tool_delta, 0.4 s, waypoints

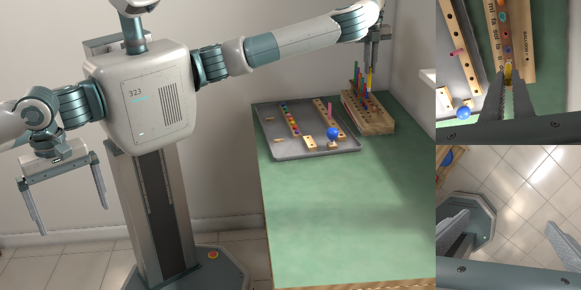R -382 545 751, 0 100 0, -85 0 -53, 128. L 520 598 1583, 0 100 0, 100 0 -1, 12. Base. Camera 833, -6 48 88, 99 12 0

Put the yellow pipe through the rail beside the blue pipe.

R500500500500500500500 L497502555500500501488 B500500500
